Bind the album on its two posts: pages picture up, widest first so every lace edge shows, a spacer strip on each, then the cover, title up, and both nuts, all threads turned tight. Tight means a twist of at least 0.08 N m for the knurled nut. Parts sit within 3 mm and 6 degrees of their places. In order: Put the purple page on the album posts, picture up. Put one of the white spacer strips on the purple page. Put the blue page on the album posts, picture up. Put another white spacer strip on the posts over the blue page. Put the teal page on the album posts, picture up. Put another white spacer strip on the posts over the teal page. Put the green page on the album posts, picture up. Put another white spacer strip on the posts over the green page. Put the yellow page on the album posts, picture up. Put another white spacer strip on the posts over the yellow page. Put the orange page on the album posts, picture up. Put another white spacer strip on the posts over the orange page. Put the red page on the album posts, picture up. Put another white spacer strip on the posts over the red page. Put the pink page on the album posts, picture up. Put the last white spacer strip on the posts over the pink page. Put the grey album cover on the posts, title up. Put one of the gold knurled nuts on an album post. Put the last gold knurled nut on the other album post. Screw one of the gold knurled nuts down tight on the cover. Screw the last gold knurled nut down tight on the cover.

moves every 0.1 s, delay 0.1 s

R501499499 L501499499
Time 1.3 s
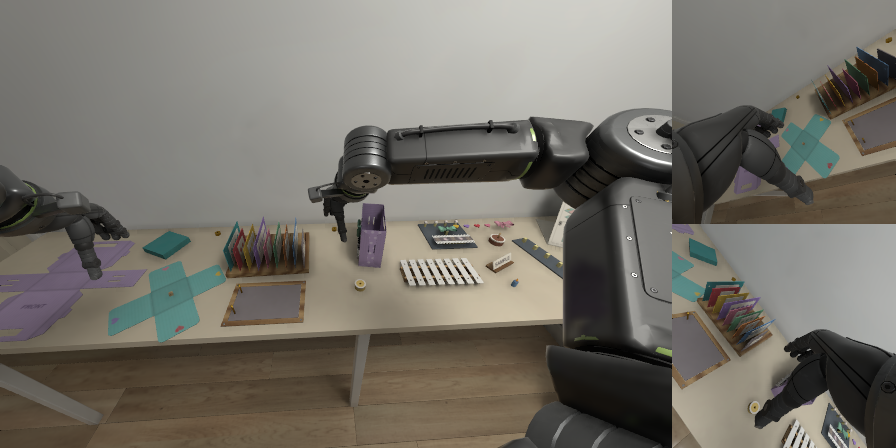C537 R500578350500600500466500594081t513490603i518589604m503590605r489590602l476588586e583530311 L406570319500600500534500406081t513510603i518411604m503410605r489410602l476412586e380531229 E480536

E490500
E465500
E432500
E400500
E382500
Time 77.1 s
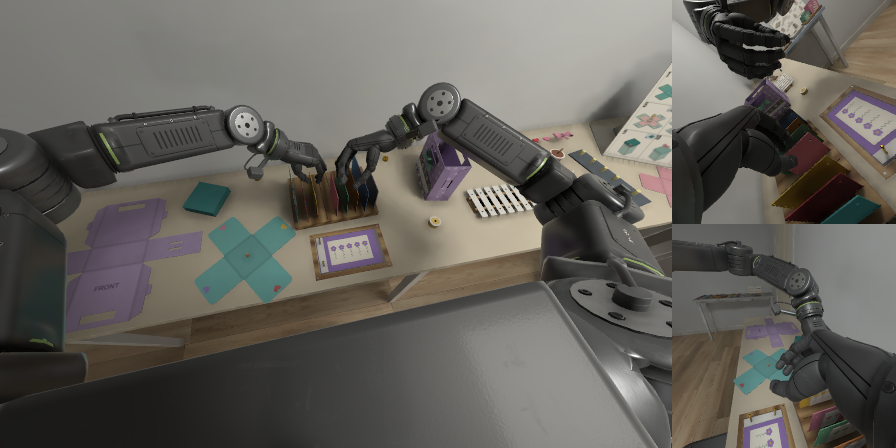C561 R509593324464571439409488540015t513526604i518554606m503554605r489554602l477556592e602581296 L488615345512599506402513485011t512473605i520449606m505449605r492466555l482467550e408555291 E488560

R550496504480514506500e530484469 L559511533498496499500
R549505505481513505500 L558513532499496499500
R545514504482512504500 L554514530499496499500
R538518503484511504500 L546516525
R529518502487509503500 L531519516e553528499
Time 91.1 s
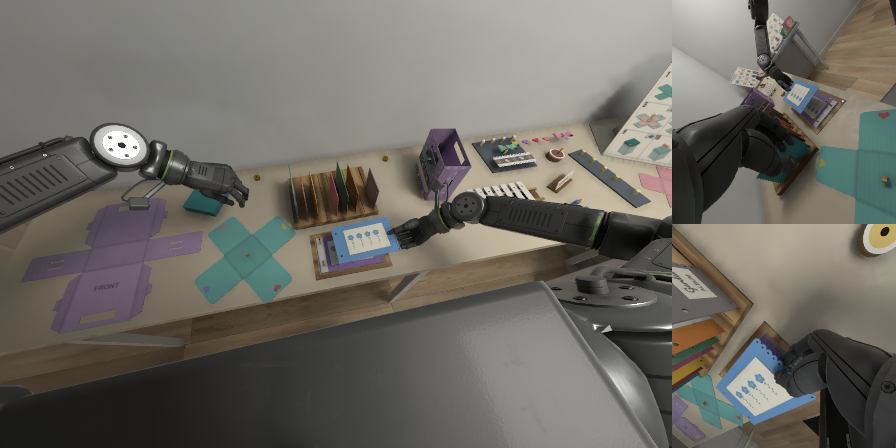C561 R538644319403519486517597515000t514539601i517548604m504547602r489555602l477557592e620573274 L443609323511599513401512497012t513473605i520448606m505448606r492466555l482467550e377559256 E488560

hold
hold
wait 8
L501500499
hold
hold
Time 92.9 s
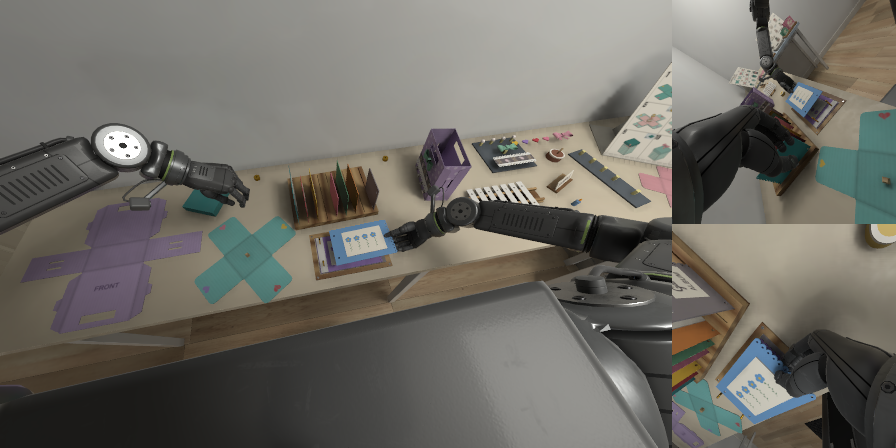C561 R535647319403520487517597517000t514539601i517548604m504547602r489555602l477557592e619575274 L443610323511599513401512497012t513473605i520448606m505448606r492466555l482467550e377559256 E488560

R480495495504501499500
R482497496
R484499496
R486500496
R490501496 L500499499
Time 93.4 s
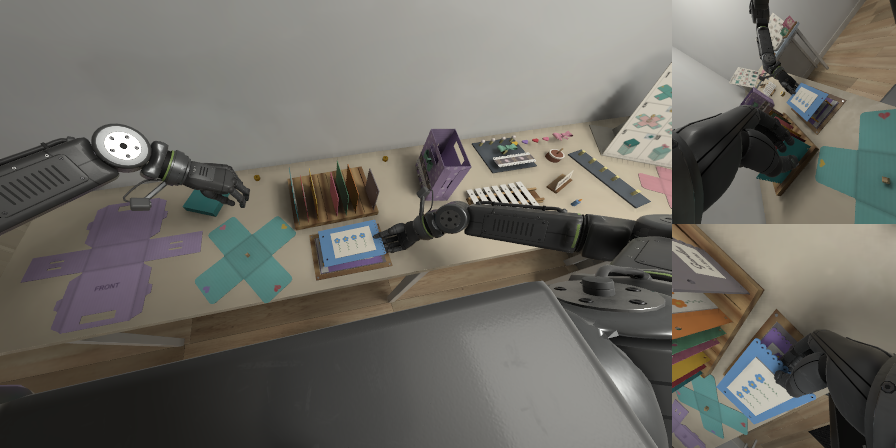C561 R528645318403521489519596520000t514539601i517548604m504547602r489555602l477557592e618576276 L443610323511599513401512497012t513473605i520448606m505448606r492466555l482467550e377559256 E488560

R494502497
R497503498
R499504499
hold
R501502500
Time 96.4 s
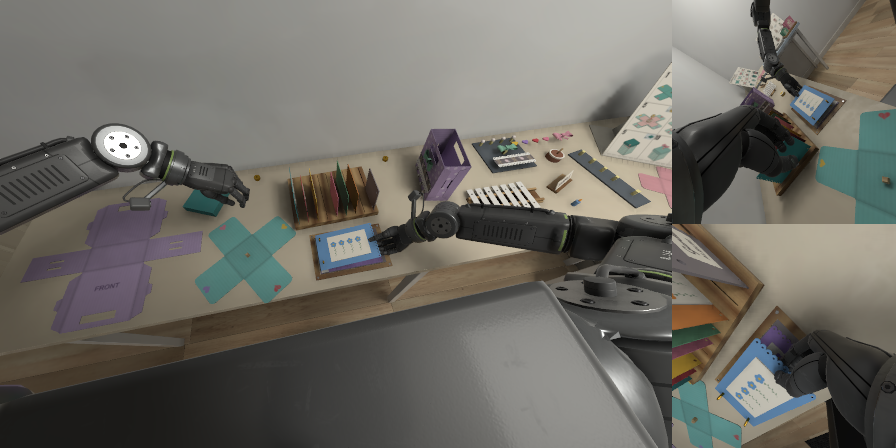C561 R525649317405528489526594522000t514539601i517548604m504547602r489555602l477557592e616579278 L443610323511598513401512497012t513473605i520448606m505448606r492466555l482467550e377559256 E488560

R499499498500500493500t500509496i500494498m500497499
R499498498501500486500t500503499i500498500m500499500
R500497499502500481500t500499500i500501500m500501500
R501496500503500479500t500499500i500501500m500501500r500502500l500502500
R504496501503500479500t500498500i500502500m500502500r500503500l500503500
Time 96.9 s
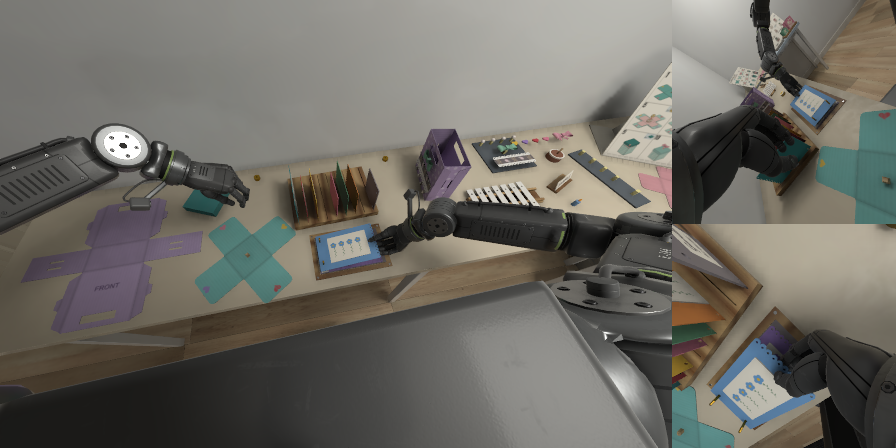C561 R525649317409540489537590523000t514537602i517549604m504547603r489555602l477557592e615579280 L443610323511599513401512497012t513473605i520448606m505448606r492466555l482467550e377559256 E488560

R507494501503500479500t500498500i500502500m500502500r500504500l500504500
R511492501503500480500t499492501i500506500m500506500r500506500l500506500
R513488501503500481500t499483502i500513501m500513502r500510500l500509500
R512481501502500487500t499477503i500518501m500515503r500512500l500514500
R510474501501499493500t499475502i500520501m500517503r500514500l500514499
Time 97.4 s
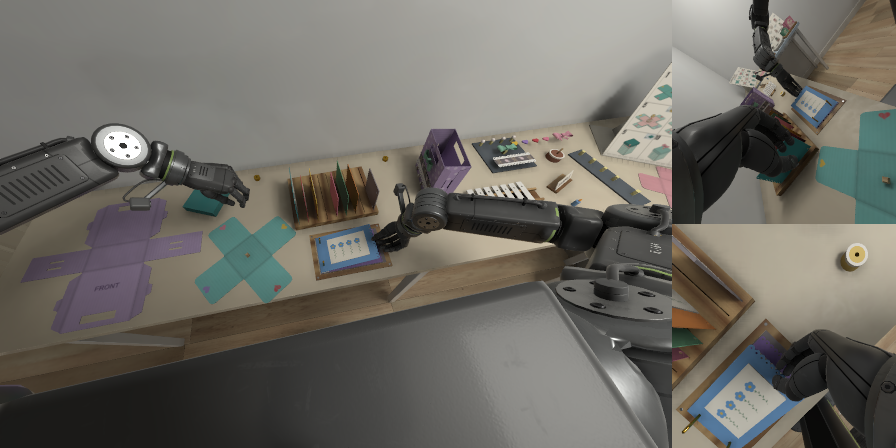C561 R529647317424565491561575526013t513529603i517556605m504554603r489562602l477564592e613580283 L443610323511599513401512497012t513473605i520448606m505448606r492466555l482467550e377559256 E488560

R508475502503495497500t500482501m500515501r500512500
R506479503505489498500t500489500i500507500r500506500
R505485505508483499500r500501500
R504489506509480499500
R504491507510478499500m500501500
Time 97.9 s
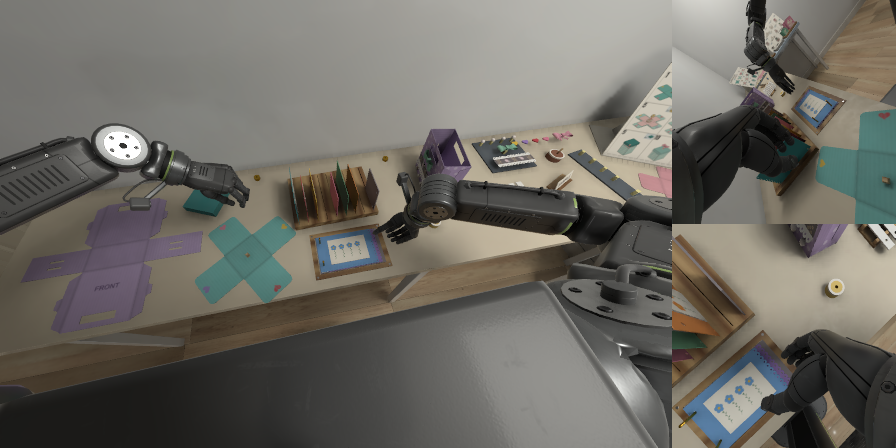C561 R533639319430571488563569536058t513504605i517575606m504575605r489577602l477577591e615576283 L443610323511598513401512497012t513473605i520448606m505448606r492466555l482467550e377559256 E488560

R504491507510478498500
R503491507510477498500
R503491507510478498500
R503491507511478498500
R503491507511478498500
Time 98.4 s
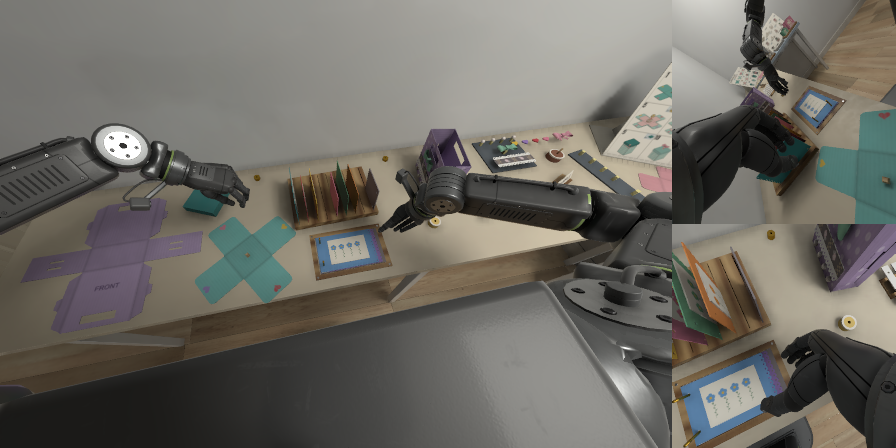C561 R534635322437575477549560563060t513503605i517575606m504575605r489576602l477577591e616573282 L443610323511598513401512497012t513473605i520448606m505448606r492466555l482467550e377559256 E488560

R503491507511477498500
R503492507510477499500
R503492507510478499500
R502491507510478499500
R502491507510478498500
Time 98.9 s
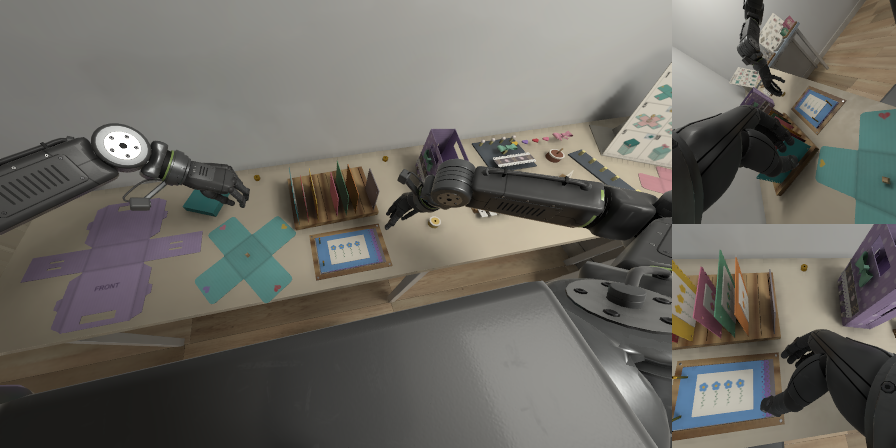C561 R536632325448580470526548584060t513503605i517575606m504575605r489576602l477577591e617570281 L443610323511598513401512497012t513473605i520448606m505448606r492466555l482467550e377559256 E488560

R502491506511478498500
R503491506511478498500e501492500
R502491506511478498500
R503491507510478498500
R502491506510477499500
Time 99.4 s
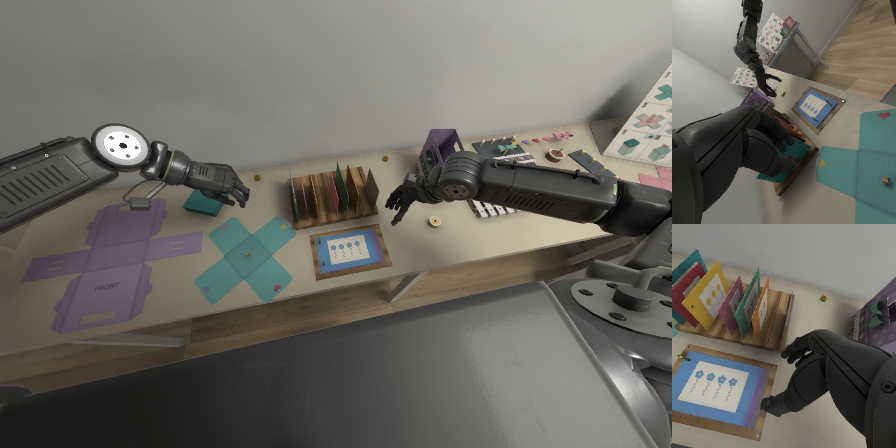C561 R537629328460586468498534594060t513503605i517575606m504575605r489576602l477577591e618567280 L443610323511598513401512497012t513473605i520448606m505448606r492466555l482467550e377559256 E488560

R502491506510477499500
R502491506510477498500
R502491506510478498500
R502492506510478498500
R502491506511478499500
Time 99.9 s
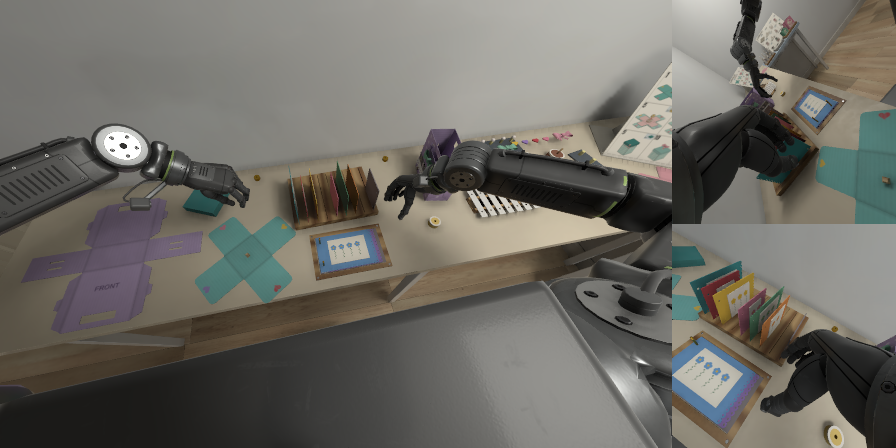C561 R538626331473591469468522592060t513503605i517575606m504575605r489576602l477577591e619566280 L443610323511599513401512497012t513473605i520448606m505448606r492466555l482467550e377559256 E488560

R502491506511478499500
R502491506511478498500
R502492506510478498500
R502492506510477498500
R502491506510477498500
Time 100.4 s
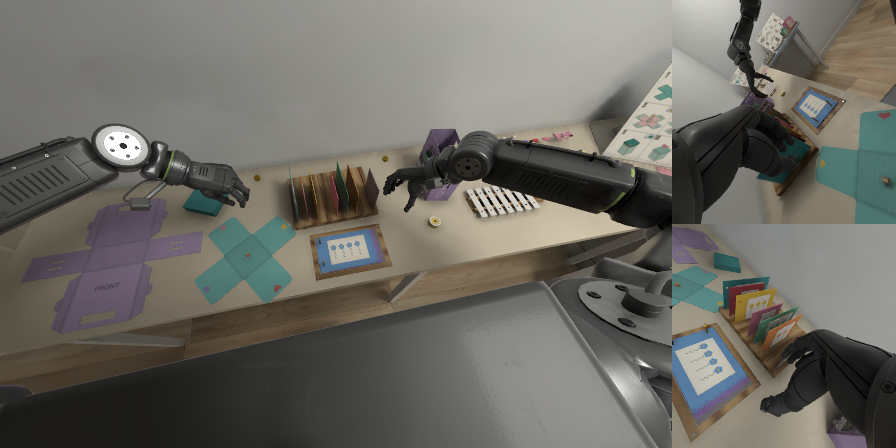C561 R540623334484596477441510580060t513503605i517575606m504575605r489576602l477577591e619565280 L443610323511599513401512497012t513473605i520448606m505448606r492466555l482467550e377559256 E488560

R502491506511477498500
R502491505511478498500
R502492505510478499500
R503492505510478499500
R503492505510477498500
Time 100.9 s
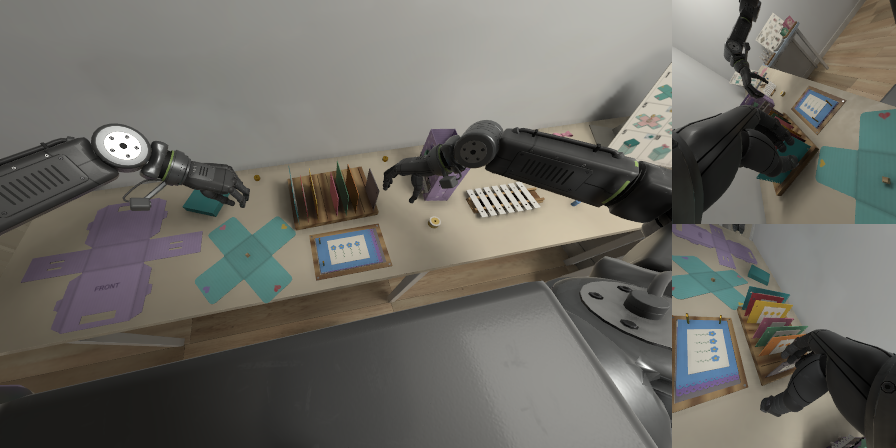C561 R541619337492599487419501558060t513503605i517575606m504575605r489576602l477577591e618565281 L443610323511599513401512497012t513473605i520448606m505448606r492466555l482467550e377559256 E488560

R503492506511477498500
R502491506510477498500
R502491505510478498500
R503492505510478498500
R503492505511478498500
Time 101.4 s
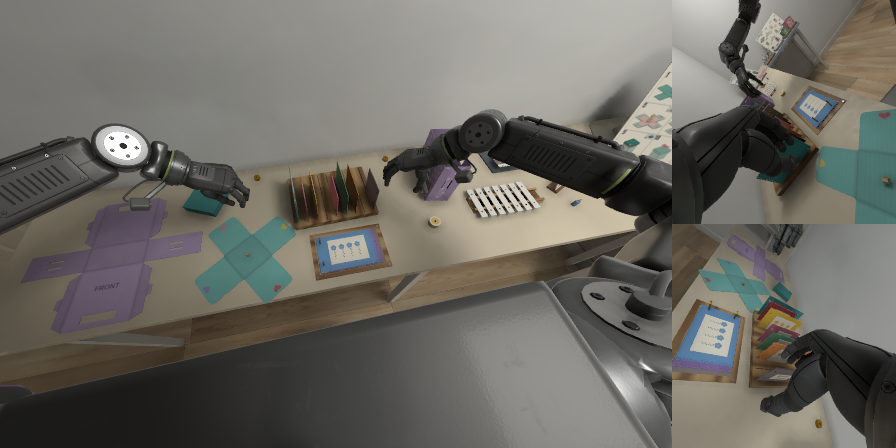C561 R542616340497600500404497529060t513503605i517575606m504575605r489576602l477577591e617565283 L443610323511599513401512497012t513473605i520448606m505448606r492466555l482467550e377559256 E488560

R503492505511477499500
R503492505510478499500
R503492505509479498500e496500507
R503493504509481498500e496499507
R502494503507485499500e497497506
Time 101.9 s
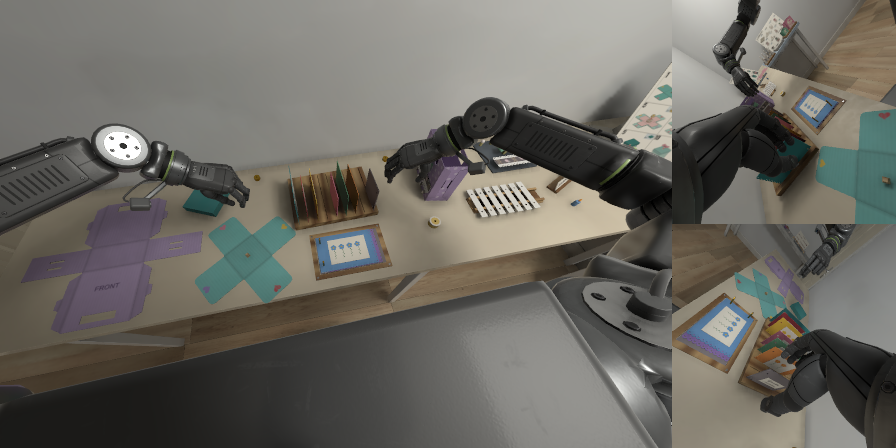C561 R543613343497599514400497497060t513503605i517575606m504575605r489576602l477577591e616566285 L443610323511599513401512497012t513473605i520448606m505448606r492466555l482467550e377559256 E488560

R502496502505489499500e497500505
R501497501503493499500
hold
R500499499501499500500
hold
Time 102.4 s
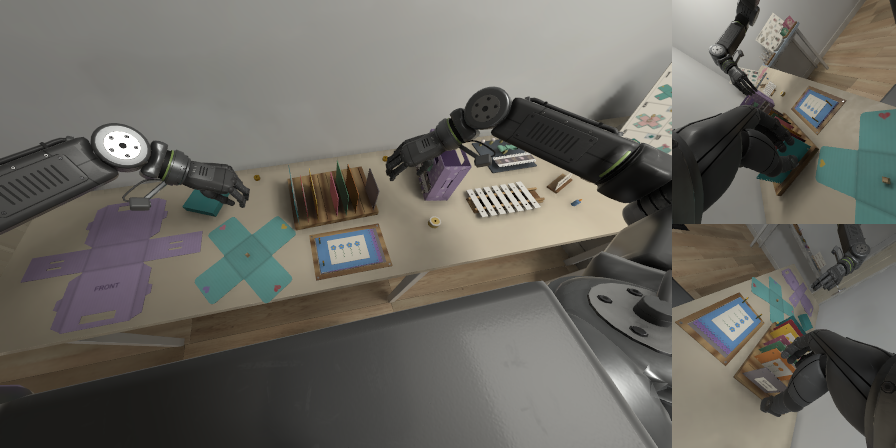C561 R544611344496598520402500481060t513503605i517575606m504575605r489576602l477577591e615565286 L443610323511599513401512497012t513473605i520448606m505448606r492466555l482467550e377559256 E488560

hold
hold
Rt500499500i500501500
Rt500496500i499504500m500489497r500494499l500499500
Rt500492500i497509500m500471484r501476492l502484502
Rt500489499i496511498m501465468r502460472l505463492
